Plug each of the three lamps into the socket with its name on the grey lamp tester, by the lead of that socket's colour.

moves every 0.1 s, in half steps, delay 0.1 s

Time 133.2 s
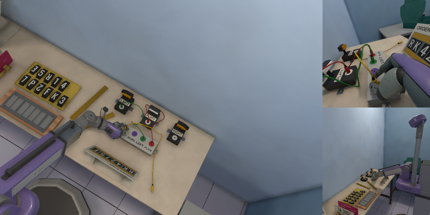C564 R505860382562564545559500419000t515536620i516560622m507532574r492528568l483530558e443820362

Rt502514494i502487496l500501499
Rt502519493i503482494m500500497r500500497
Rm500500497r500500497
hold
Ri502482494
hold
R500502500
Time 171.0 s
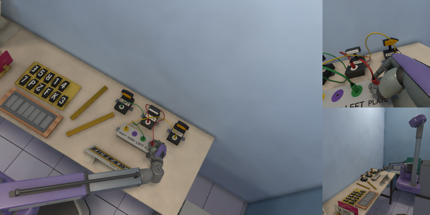C564 R543861362455565562581500559002t515534622i516564622m506536587r492532578l482532570e521822307

Rt500505500
Rt499500500i500497500
Ri500495499
Rt500499499i500495499
Ri500496499
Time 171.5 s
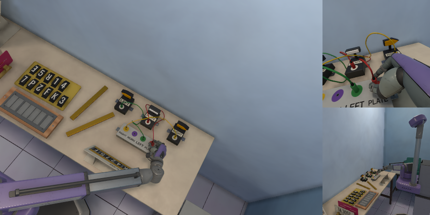C564 R543861362455565562581500559000t515534622i516562622m506536587r492532578l482532570e521822307

Ri500501501
Rt501506498i500501500m500500499l501500500
Rt501514495i501493498m500499496r500499496l501499497
Rt502520492i502485496m500498496l502499496
Rm500498496r500499496
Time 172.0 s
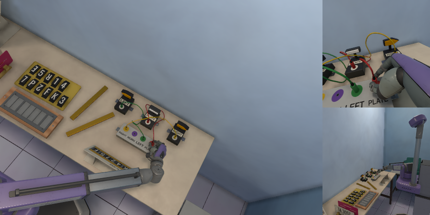C564 R543861362455565562581500559000t515537621i516561622m506536584r492531576l482532568e521822307

Rt502517493m500498496r500499496l502500496
Rm500498496r500499496l501499496
Rm500499496r500499496l501499496
Rm500499496r500499496l501499496
Rm500499496r500499496l501500496
R499500498502500499500m500499496r500499496
R495504496m500499496r500499496
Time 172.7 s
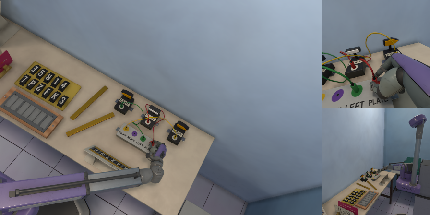C564 R543861362455565562581500559000t515537621i516561622m507532577r492529569l484530560e521822307

R495508496503500498500m500500496r500500496l500500498
R495510496502500496500
R496514498
R497516500t501515494m500500498r500500497
R498516501
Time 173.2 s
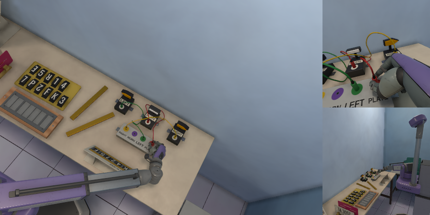C564 R542862361457564563581497558000t517539620i516562622m507532572r492529565l483530557e520824306

R500514500t499513494i503484495
hold
Rt497513494l500501501
R499506498
hold
hold
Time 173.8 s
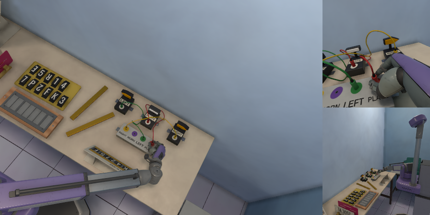C564 R542863361457564563581497558000t519539620i517561622m507532570r492529564l483531557e520825306

R499502498t495513495
R500498500
R500496500
R500494500
R499494498
hold
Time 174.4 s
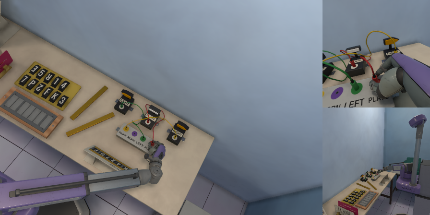C564 R542862362457565563581497558000t516539621i517561622m507532570r492529564l483531557e520824306

hold
hold
R502500499t500507497i501493498r500500499
R500502500t501500500i500501500r500500499
Rt500499500r499500500
Ri500501500r499500500
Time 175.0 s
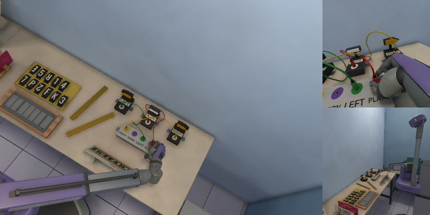C564 R542862362457564563581497558000t517538621i517562622m507532570r492529564l483531557e520824306

R502496496t499499500r500500499
R504488492i500501500r501500500
R508466487t499495500i500505501m500500501
R509442486t499485500i499514501m500500506r499501506l499501504
R509414486t499481500i499518501m500502511l500500506
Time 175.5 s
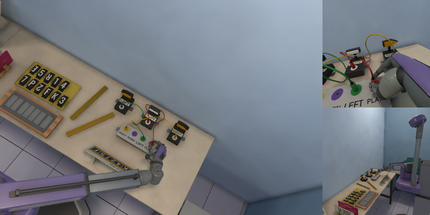C564 R543859360457564563581497558000t516534621i517566623m507532571r493529565l483531557e520822305

R505394484t500486500i499513500m500501508l500500510
R497382482i499505500m500501504r500502508l500500506
R488380481t500498501i499500500m500503507l500501504
R477382480i499498500r500501503l500501502
R472382479i500497500m500503505r500501502l500501505
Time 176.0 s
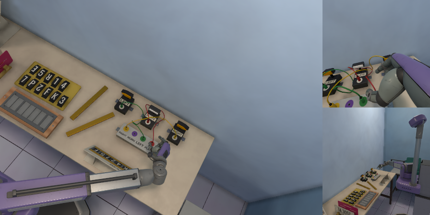C564 R543832356457565563581497558025t515518622i515580623m507534583r492531576l482532566e520801302

R469384478m499501502
R472392479l500500502
R477414482l500500501
R483440488l500500501
R491470494
